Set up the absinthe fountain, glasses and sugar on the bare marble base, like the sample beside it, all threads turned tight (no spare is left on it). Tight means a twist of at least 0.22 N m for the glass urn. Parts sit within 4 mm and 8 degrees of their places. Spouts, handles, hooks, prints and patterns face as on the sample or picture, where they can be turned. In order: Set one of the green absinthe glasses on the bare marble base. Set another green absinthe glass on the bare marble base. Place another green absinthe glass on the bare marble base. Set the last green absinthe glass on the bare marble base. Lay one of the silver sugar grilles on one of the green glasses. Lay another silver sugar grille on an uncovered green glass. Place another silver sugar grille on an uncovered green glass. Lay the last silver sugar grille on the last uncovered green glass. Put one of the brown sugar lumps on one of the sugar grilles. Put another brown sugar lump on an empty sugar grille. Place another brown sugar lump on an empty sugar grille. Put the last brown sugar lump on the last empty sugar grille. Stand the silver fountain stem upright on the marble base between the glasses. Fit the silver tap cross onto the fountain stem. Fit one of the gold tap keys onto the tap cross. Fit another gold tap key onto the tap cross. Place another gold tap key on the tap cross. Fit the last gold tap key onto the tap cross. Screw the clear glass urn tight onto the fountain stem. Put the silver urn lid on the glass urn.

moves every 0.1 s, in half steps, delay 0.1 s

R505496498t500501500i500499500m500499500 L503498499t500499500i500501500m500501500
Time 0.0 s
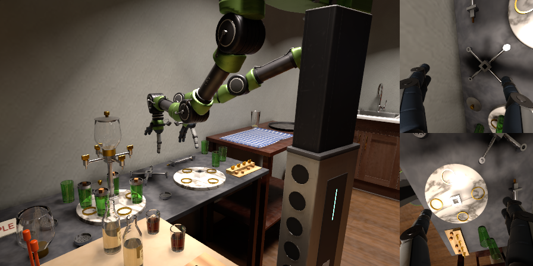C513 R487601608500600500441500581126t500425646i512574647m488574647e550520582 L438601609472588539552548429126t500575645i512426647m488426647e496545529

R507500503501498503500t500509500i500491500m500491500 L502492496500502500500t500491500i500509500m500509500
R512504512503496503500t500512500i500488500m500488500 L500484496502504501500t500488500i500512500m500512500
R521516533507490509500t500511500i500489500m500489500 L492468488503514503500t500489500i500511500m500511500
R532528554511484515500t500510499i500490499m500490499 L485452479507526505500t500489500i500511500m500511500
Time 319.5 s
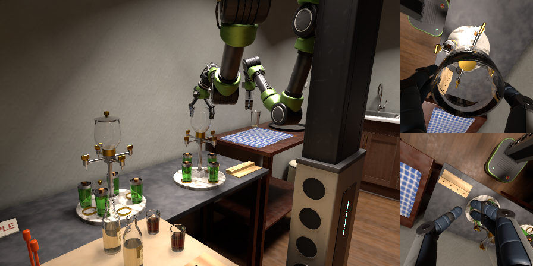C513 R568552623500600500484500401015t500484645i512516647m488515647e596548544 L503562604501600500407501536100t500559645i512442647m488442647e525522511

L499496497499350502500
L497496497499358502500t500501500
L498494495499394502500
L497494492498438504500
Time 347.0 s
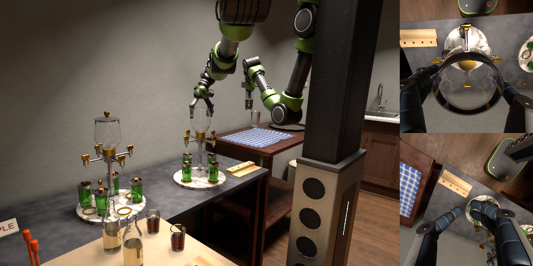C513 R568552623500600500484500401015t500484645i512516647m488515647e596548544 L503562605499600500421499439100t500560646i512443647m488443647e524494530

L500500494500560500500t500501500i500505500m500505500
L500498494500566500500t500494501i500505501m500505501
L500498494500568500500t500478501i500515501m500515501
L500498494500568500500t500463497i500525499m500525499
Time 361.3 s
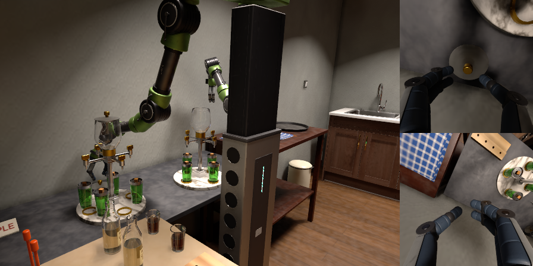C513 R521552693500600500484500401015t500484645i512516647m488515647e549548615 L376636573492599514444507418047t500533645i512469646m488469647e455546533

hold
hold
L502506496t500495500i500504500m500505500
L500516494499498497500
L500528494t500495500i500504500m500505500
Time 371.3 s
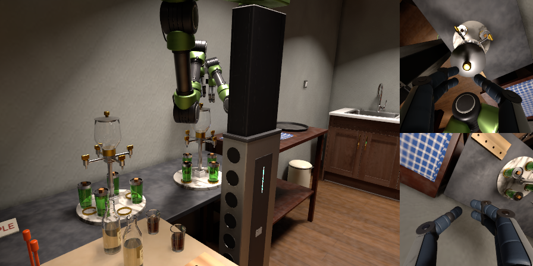C513 R521552694500600500484500401015t500484645i512516647m488515647e548548615 L502535604512599494487508599027t500523645i512478646m488479646e487548540

hold
hold
B499500500
B492500500
B478500500
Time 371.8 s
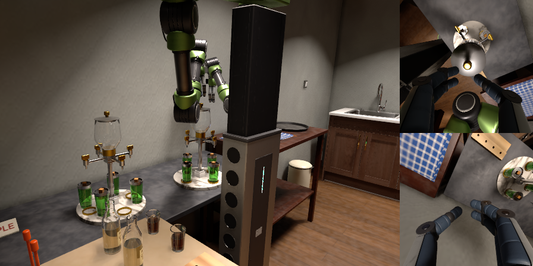C513 R521552694500600500484500401015t500484645i512516647m488515647e549548615 L503534604512599494487508599027t500523645i512478646m488478646e488547541

B462500500
B449500500
B442500500
B441500500
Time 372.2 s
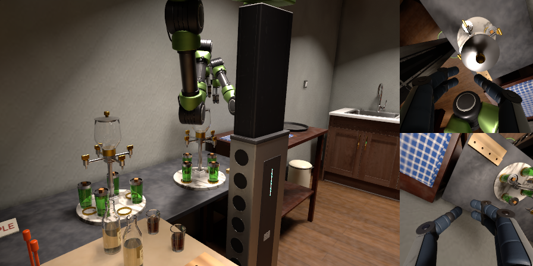C513 R530552685501600499484499401015t500484645i512516647m488515647e559548605 L511534596513599493487508599027t500523645i512478646m488478646e498547531

B445500500
B455500500
B469500500
B485500500
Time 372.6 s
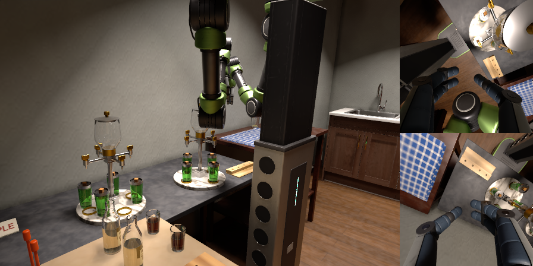C513 R547551668500600500484500401015t500484645i512516647m488515647e575548589 L529533578512599494487507599027t500523645i512478646m488478646e514547515

hold
hold
hold
hold
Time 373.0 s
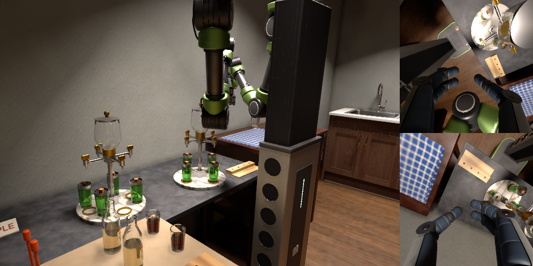C513 R549552665500600500484500401015t500484645i512516647m488515647e577548586 L531534576512599494487508599027t500523645i512478646m488478646e517547512

hold
B500500500
hold
R496500500 L496500500
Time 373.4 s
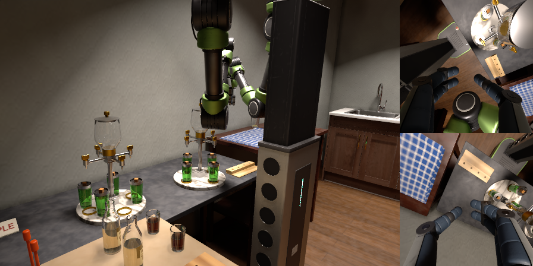C513 R550551665500600500484500401015t500484645i512516647m488515647e577548586 L532534575512599494487508599027t500523645i512478646m488478646e517547512

hold
hold
hold
hold
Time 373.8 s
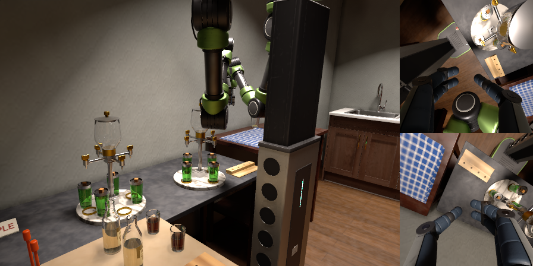C513 R549552666500600500484500401015t500484645i512516647m488515647e577548587 L531534576512599494487508599027t500523645i512478646m488478646e516547513

hold
hold
hold
hold
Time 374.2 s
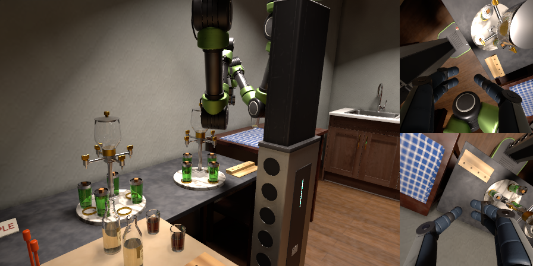C513 R550552665500600500484500401015t500484645i512516647m488515647e577548586 L532534576512599494487508599027t500523645i512478646m488478646e517547513

hold
hold
hold
hold
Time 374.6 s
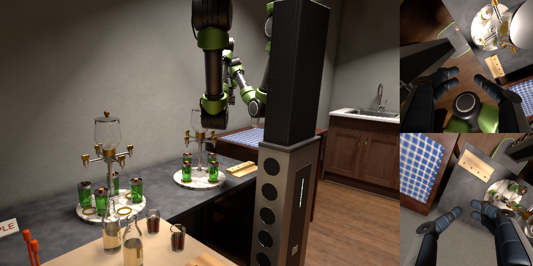C513 R549552665500600500484500401015t500484645i512516647m488515647e577548586 L531534576512599494487508599027t500523645i512478646m488478646e517547513

done
